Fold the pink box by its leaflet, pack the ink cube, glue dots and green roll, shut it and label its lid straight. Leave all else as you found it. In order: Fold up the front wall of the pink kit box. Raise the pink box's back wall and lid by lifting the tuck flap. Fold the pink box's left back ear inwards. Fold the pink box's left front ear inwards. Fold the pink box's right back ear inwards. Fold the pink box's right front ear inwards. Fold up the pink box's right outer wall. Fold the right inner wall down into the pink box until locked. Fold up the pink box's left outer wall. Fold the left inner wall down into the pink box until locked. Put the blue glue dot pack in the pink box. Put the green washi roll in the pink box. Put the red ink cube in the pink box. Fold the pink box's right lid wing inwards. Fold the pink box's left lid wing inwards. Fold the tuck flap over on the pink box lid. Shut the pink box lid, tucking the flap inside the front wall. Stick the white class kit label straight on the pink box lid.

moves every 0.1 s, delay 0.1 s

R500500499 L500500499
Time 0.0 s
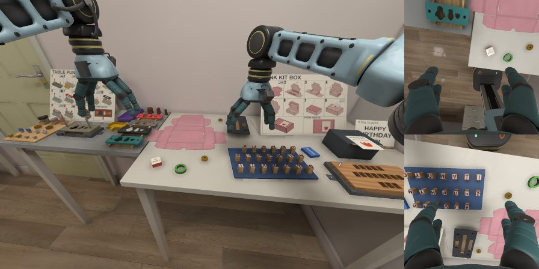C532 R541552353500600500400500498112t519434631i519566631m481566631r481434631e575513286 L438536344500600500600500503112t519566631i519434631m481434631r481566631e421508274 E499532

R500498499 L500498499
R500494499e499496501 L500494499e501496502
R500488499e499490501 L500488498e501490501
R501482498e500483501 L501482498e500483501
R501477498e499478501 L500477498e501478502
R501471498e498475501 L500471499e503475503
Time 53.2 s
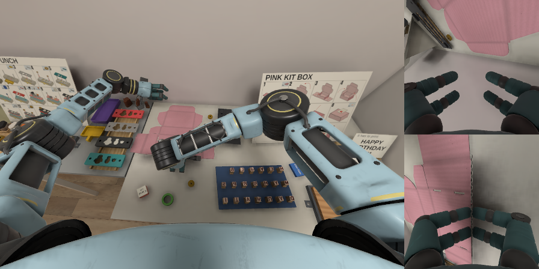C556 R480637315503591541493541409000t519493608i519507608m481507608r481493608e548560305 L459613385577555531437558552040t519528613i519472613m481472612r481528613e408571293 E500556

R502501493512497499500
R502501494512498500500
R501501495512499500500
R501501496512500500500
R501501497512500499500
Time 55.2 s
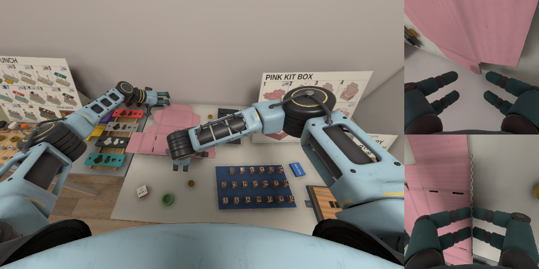C556 R482633314486596526494525403000t519494608i519507608m481507608r481493608e561559307 L456631393561565545421553531040t519528613i519472613m481472612r481528613e412575294 E500556

R503495503487498506500
hold
hold
R500499499
hold
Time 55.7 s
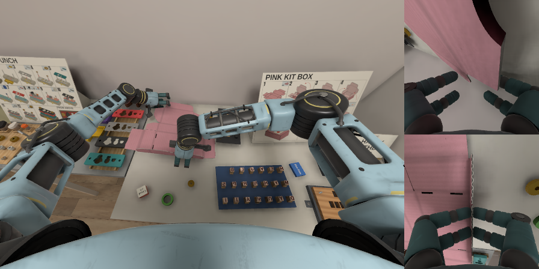C556 R482632314480597511494510401000t519494608i519507608m481507608r481493608e568560306 L455633393559566546420552529040t519528613i519472613m481472612r481528613e414576294 E500556

hold
hold
Le502497503
L502498497
L502497496
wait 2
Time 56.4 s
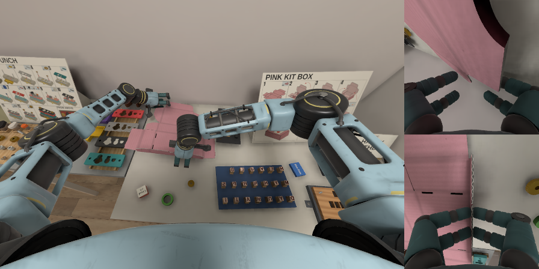C556 R482631314480597511494510401000t519494608i519507608m481507608r481493608e568560306 L455633393559566546420552529040t519528613i519472613m481472612r481528613e413575294 E500556

hold
R501500499 L510500499
L520501499
L528501499
R501500499500500499500 L528501499
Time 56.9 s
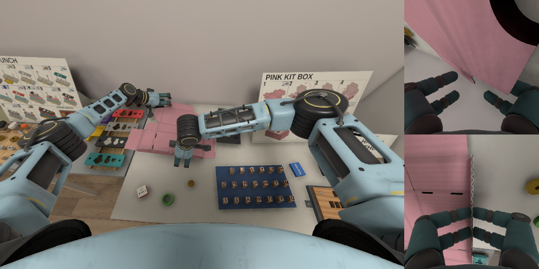C556 R482632314480597511494510401000t519494608i519507608m481507608r481493608e568560306 L458633393559566546420552529040t519528613i519472613m481472612r481528613e413575294 E500556

R499503499501500494500 L520500499
R497508498503500489500
R496511497505501485500
R495511497505501484500
R497508498504501488500
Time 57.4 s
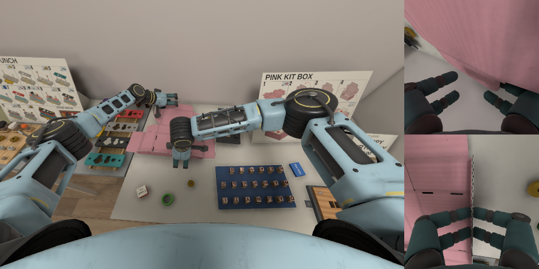C556 R481634314490599514496513401000t519494608i519507608m481507608r481493608e561560306 L465633393559566546420552529040t519528613i519472613m481472612r481528613e416575295 E500556

hold
R501501499501500498500
hold
R501499499
hold
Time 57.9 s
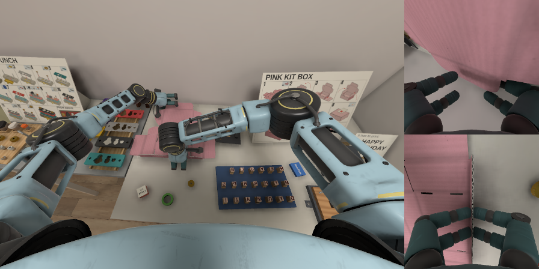C556 R481636314500599517496517402000t519494608i519507608m481507608r481493608e554560306 L465633393559566546420552529040t519528613i519472613m481472612r481528613e416575295 E500556

R501499499498500500500t500501499i500498498m500498498r500502498
R501499499495500500500t500499500i500500499m500500501r500501500
R501498500492500500500t500498500i500502500m500502500r500498500
R501498500490500501500t500496500i500504500m500504500r500496500
R501498503491500501500t500489500i500511500m500511499r500489500
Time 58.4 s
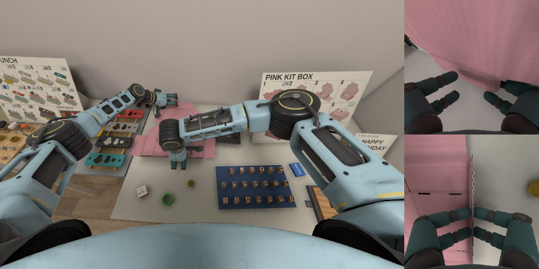C556 R481636314501599511497511401001t519492609i519509608m481509609r481492608e554560306 L465633393559566546420552529040t519528613i519472613m481472612r481528613e416575295 E500556

R501499506492500501500t500480503i500520503m500520503r500480503
R501500509494500500500t500472514i500530518m500530518r500470518
R502504510495500500500t500476520i500525520m500525520r500474520
R502508508i500517515
R501512506t500493507
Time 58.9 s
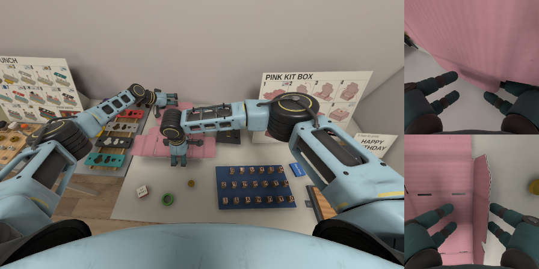C556 R481636317500600500496500400061t519461625i519538625m481538625r481462625e555562306 L465633393559566546420552529040t519528613i519472613m481472612r481528613e416575295 E500556

R501511503m500503502 L501489495501503498500
L501472490503508494500
L501458484504512492500
R501506500t500498501r500499501 L501450480504515492500e476489491
Rr500498501e498500500 L501449475505515495500e473485489
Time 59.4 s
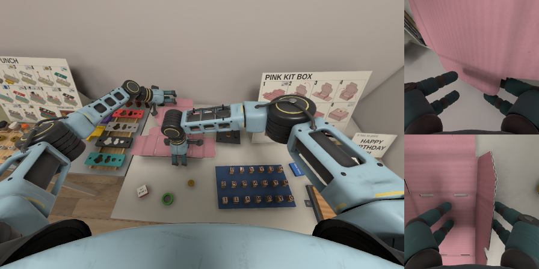C556 R481638319500600502496502400068t519459628i519543629m481543629r481458628e554564306 L465624390567561542426555538040t519529613i519472613m481472612r481528613e412574294 E500556

Rt500497501 L501450470505514499500t500499499e470481487
L501454465505513503500
L501457461505512506500
Rt500496501r500497501 L501463457505511508500
L501467454505510509500
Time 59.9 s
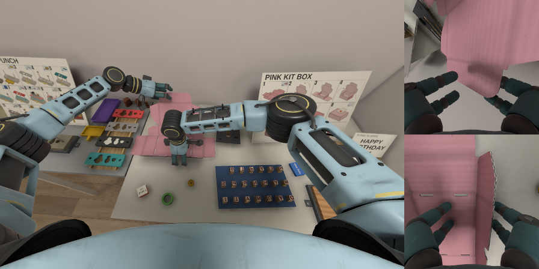C556 R481638319500600502496502400068t519458629i519543629m481543629r481458629e553563306 L466604376573559534434551555040t519528612i519472613m481472612r481528613e399567288 E500556

L501473451505510509500
L501478450505510509500
L501488468
Rt500496500r500497500 L501501499499501500500e500496501
L501514529496496495500
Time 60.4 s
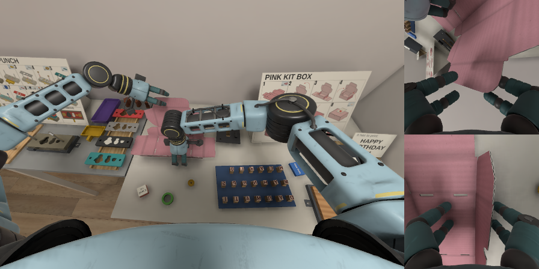C556 R481638319500600502496502400069t519458629i519543629m481543629r481458629e553563307 L466595359569566530435538566040t519528612i519472613m481472612r481528613e388560278 E500556

L501521544494492492500
Rt499496500 L501525546495491492500t500501501
L500528543495491492500
Rr500496501 L500531540495491492500
Rt500496501 L500534537495491492500
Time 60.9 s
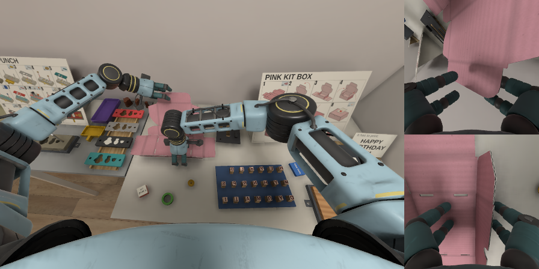C556 R481638319500600502496502400070t518457629i519543629m481543629r481458629e553563306 L466604375573560532435550556040t519529613i519472613m481472612r481528613e396565286 E500556

Rt500496501i500500501 L500529530496492493500
L500518518
L500508508
hold
Rr500496500
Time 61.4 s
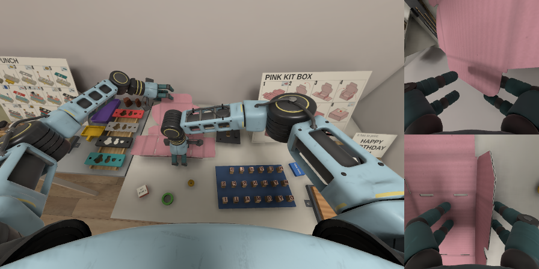C556 R481638319500600502496502400070t518457629i519543629m481543629r481458629e553563306 L466612384575556535435558549040t519529613i519472613m481472612r481528613e405571292 E500556

hold
Ri500501500r500496500
hold
L501501501
L501501502
Rt501497499
Ri500501499 L500501501
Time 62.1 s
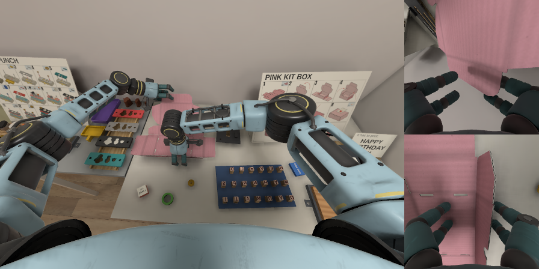C556 R481638319500600502496502400070t518457629i519543629m481543629r481456629e553563306 L466613385575556535434557549040t519529613i519472613m481472612r481528613e406571292 E500556

Rr500498500 L500500500
Rt500499500
hold
R502503500t500499503i500501503m500502503r500496503
R501488500i500502503
R503470500t499499503m500502503r500495503
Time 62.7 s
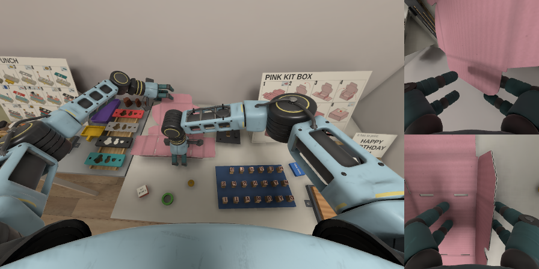C556 R481638319500600502496502400073t519455629i519544629m481543629r481457629e554563306 L465613385575556535434557549041t519529613i519472613m481472612r481528613e406571292 E500556

R510459504i500500501r500498502
R522458509499499500500t500501500m500499500r500502500
R537472515t500502500m500500499
R548486520e542489500
R556502521e546494497
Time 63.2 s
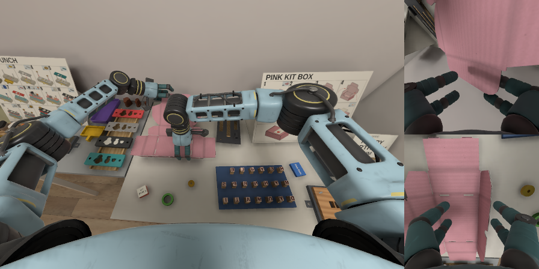C556 R487625321499600500497500400074t519455631i519545631m481544631r481454631e561557307 L466613384575556535434557549041t519529613i519472613m481472612r481528613e406571291 E500556

R557512520
R550524514
R539532509
R525532504
R513526501
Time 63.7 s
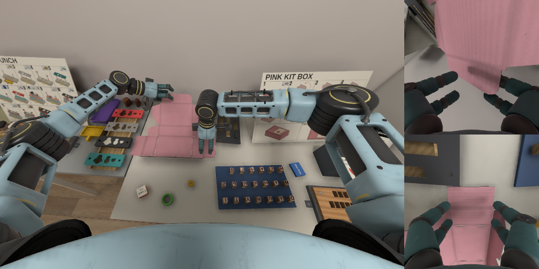C556 R508631329499600500497500400074t518455632i519545631m481545631r481455631e578557305 L465613384575556535434557549041t519529613i519472613m481472612r481528613e405571291 E500556

R505520499
R501517499
R500511499
Rt500500499
Rm500500501
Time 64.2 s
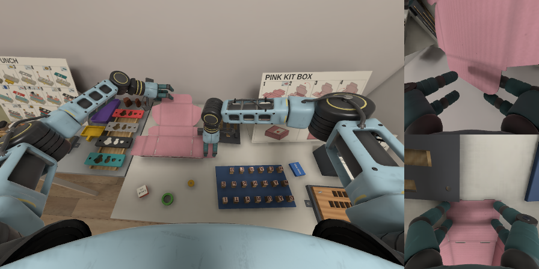C556 R511638330500600500497500400074t518455632i519545631m481545631r481455631e580561305 L465612385575556535434557549041t519529613i519472613m481472612r481528613e406571292 E500556

hold
R500510499i500499501
Rr500500501
Rm500499501 L500492494501501502500
L500477480503505505500e479485489
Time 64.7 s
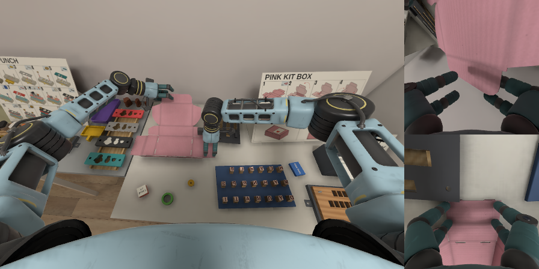C556 R511638331499600500497500400074t518455631i519545631m481545631r481455630e580561305 L465613385575556535434557549041t519529613i519472613m481472612r481528613e406571292 E500556

Rr500500502 L500464464506508509500e467476482
Rt500500501i500498502 L501459452506511511500e463473475
L501463445506511512500e464473471
L501470440506512511500t500499499
Ri500498501m500499501 L500478437506512511500
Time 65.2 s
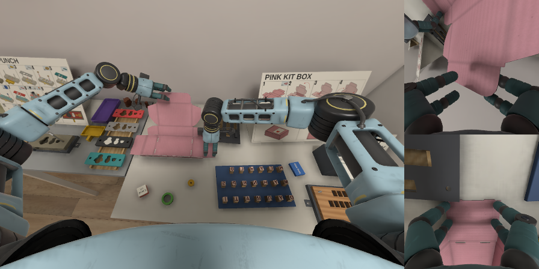C556 R511638331500600500497500400074t518455631i519545631m481545631r481455631e580561305 L465599368571563532433544561041t519529613i519472613m481472612r481528613e394563284 E500556

L500485435506512511500
Rm500499500r500501500 L500493434506512511500
Rt500503500i500494500m500494500r500507500 L500500433505512511500
Rt500507500i500488500m500488500r500512500 L500509434505512511500
Rt500508500i500487500m500487500r500513500 L500516435505512511500
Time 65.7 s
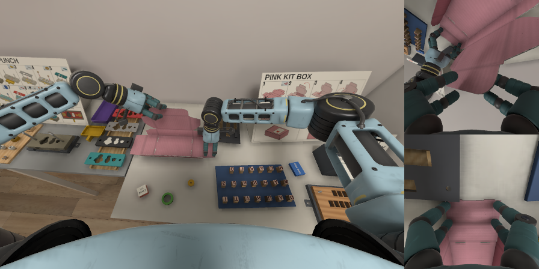C556 R511638331500600500497500400073t518456631i519545631m481545631r481455631e580561305 L465595341564571528438526574040t519528612i519472613m481472612r481528613e382557269 E500556

Rt500506499i500489500m500489500r500511500 L499523438505511511500
Rt500505499i500491500m500492500r500509500 L499529441504510510500
Rt500503500i500494501m500494501r500506501 L499534445502509507500
Ri500495501m500496501r500505501 L499538450500508505500
Rt500502501i500496501m500497501r500504501 L499534460499506502500
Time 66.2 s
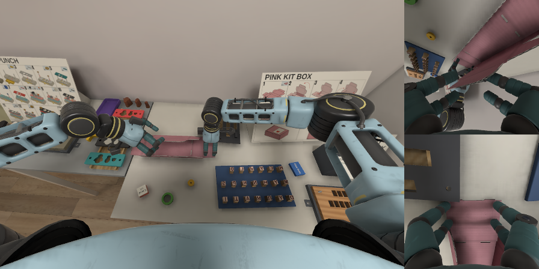C556 R511638331499600499497499400073t519456631i519545631m481544631r481456630e580561305 L464606316558578524447513584040t519528612i519472613m481472612r481528613e376554253 E500556

Rt500501500i500497500m500498500r500503501 L500522475499504501500
Ri500498500m500499500
Rr500502501
Ri500499501
Lt500501501
Rm500500501 L500498502t500507505i500493505m500493505r500507505
